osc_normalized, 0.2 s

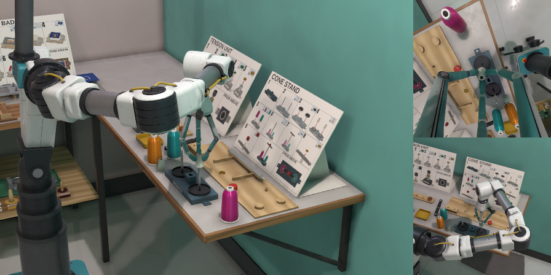R 460 -258 137, 1 0 -100, -65 76 -1, 17, tips 0 -16 199, 12 8 199, -13 7 199. Base. Camera -213 -1968 1037, 34 84 -41, 93 -38 0

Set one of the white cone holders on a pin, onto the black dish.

[0.002, 0.007, -0.026, 0.000, 0.000, 0.000, 0.97, 0.000, 0.006, -0.006, -0.006, -0.006, -0.006, 0.006, 0.000, -0.006, 0.000, 0.000, 0.000]
